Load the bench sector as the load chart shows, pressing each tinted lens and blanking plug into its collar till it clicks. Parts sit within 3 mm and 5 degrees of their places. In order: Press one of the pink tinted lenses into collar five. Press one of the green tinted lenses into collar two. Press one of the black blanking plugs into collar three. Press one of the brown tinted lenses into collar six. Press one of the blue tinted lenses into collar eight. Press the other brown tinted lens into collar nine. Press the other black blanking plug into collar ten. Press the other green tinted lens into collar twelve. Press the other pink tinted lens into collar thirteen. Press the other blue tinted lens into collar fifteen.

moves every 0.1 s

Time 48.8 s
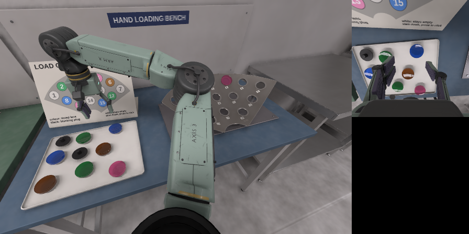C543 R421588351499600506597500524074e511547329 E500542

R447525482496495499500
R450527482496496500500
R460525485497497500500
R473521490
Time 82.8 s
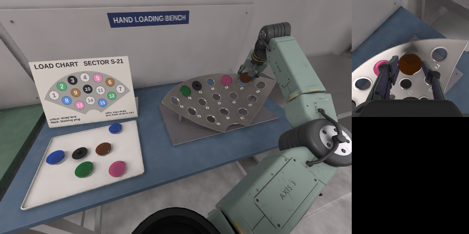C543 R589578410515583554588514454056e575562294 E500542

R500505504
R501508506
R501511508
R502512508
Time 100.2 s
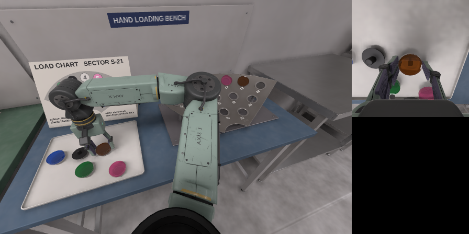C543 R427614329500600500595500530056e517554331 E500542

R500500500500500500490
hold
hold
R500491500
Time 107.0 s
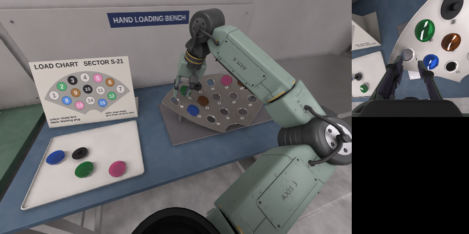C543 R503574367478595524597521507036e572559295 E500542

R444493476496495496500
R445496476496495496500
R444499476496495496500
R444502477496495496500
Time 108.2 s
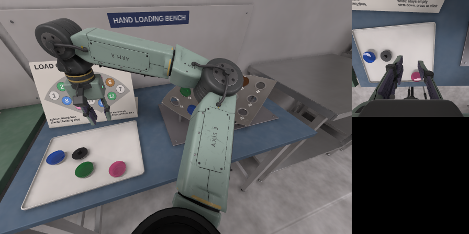C543 R434581337494600506597505524036e522543325 E500542

R450526479497497497500
R452529480498497498500
R455531482498497498500
R465528486498498499500
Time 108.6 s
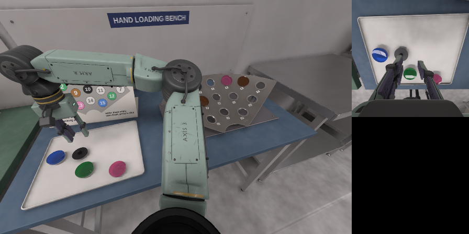C543 R410594328499600501596500529036e500546330 E500542

R477523491499499500500
R489514496
R497505499
hold
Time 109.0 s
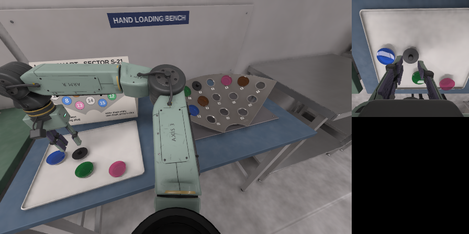C543 R404601325500600500595500530036e494549331 E500542

hold
R500500501500499500500
hold
hold
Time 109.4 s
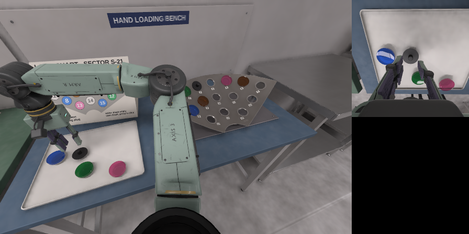C543 R404601325500600500595500531036e494549331 E500542

R500506500
R500512500
R500521500
R500527500
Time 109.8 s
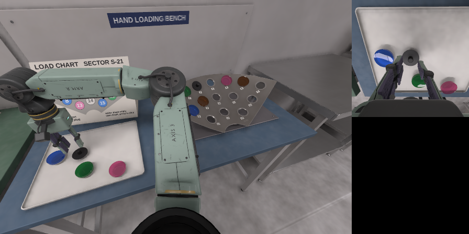C543 R404606325500600500595500531036e494551331 E500542

R500524500
R500516500
R500508499
hold
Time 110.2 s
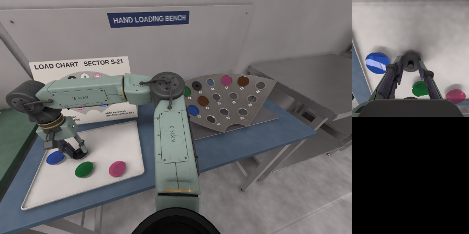C543 R404614325500600500595500531036e494555333 E500542

hold
R500499501500500500464
hold
R500500500
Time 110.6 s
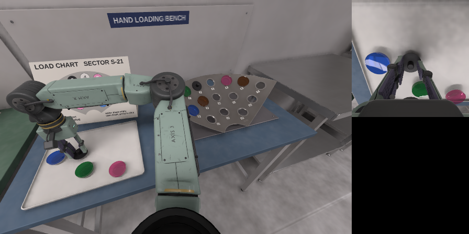C543 R404614325500600500595500531028e494555333 E500542

hold
hold
hold
hold
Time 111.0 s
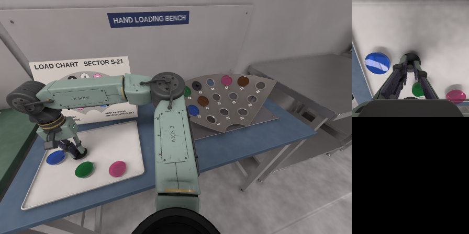C543 R404614325500600500595500531014e494555333 E500542

hold
hold
hold
R500490500
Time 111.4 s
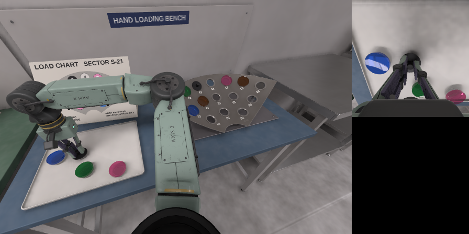C543 R404614325500600500595500531014e494555333 E500542

R501479501
R508464503501502500500
R517455506501503501500
R529451512502503502500
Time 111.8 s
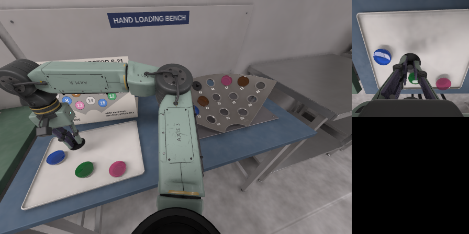C543 R409597327498600502596501528014e498548331 E500542

R540455517503503501500
R547463519503504501500
R551468521503505501500
R555472523503505502500
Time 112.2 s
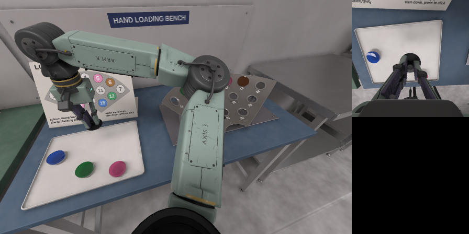C543 R429581336495600507598503522014e517542326 E500542

R555477523503505502500
R558480524504506502500
R557483524504506502500
R557486524504506502500e544504477
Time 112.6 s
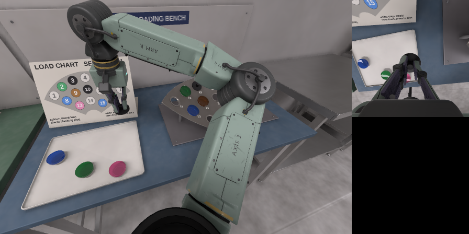C543 R454572346492599513599506514014e539543318 E500542

R558489525504506502500
R560491525505507502500
R561494525505507502500
R561496525505506502500
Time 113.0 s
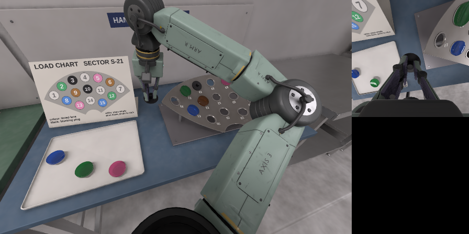C543 R480569357490597521599510505014e557547307 E500542

R559498525504506502500
R559500526504507502500
R558503526505506502500e525503470
R559505526505506502500e523502469
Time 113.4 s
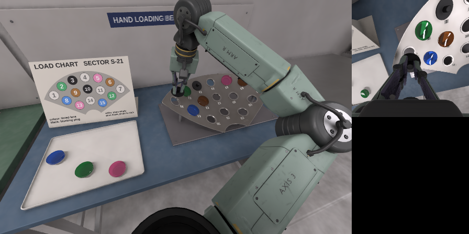C543 R503569366488596527599513497014e569552296 E500542

R559506525505506502500e519509476
R559510526504506502500
R557513526504505502500
R556515526504505502500
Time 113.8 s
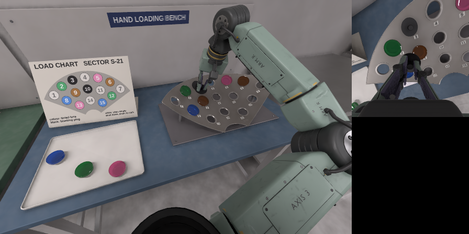C543 R531573379487593534598517489014e577558288 E500542

R556519527504505502500
R551524527503504501500
R545526526503504501500
R531525521
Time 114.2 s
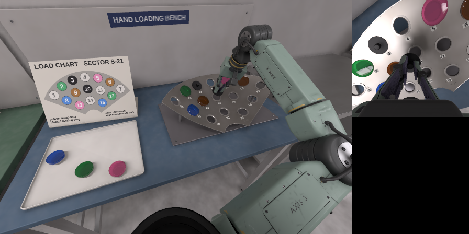C543 R551582389487592538597520485014e579566287 E500542

R515519513
R505511507501501499500
hold
hold
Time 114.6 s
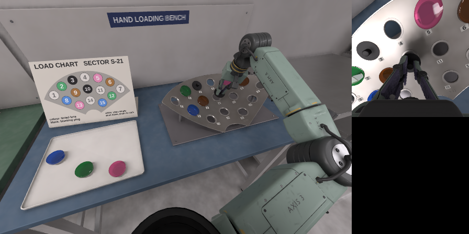C543 R555587392488591539597520484014e580569287 E500542

hold
R499505502
R498509504
R498512506
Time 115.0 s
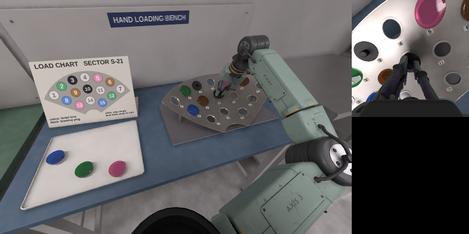C543 R554590393487591539597520484014e579570288 E500542

R498513506
R498512505
R498510504
R498510504
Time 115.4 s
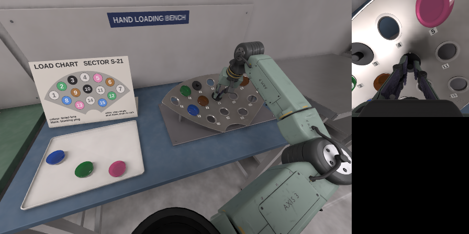C543 R554595396487591539597520484014e579572289 E500542

R498509504
R498510504
R498511505
R498511505
R498510504
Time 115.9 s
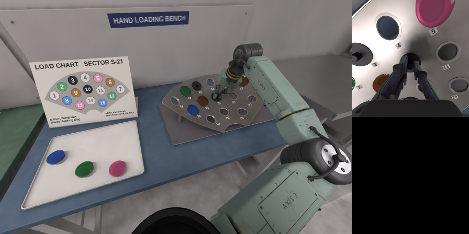C543 R554595396488591540597520484014e579573290 E500542

R499506502
R499501500
R500499499
R499497499
